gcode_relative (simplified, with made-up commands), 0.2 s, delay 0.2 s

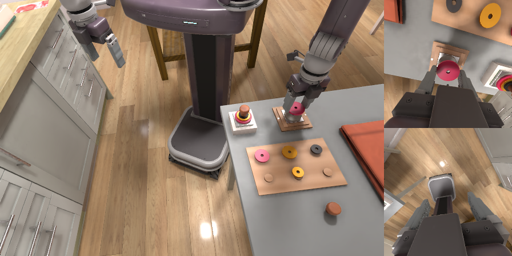R 319 -142 232, 0 0 -100, 0 -100 0, 94. L 161 435 66, 1 -1 -100, 56 -83 1, 54. Base. Camera 679 350 605, -48 -30 -82, -41 91 -10

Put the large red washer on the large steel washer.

T2 G91 G1 X-0.9 Y-0.8 Z-1.0 A0.0 B0.0 C0.0 S44.3
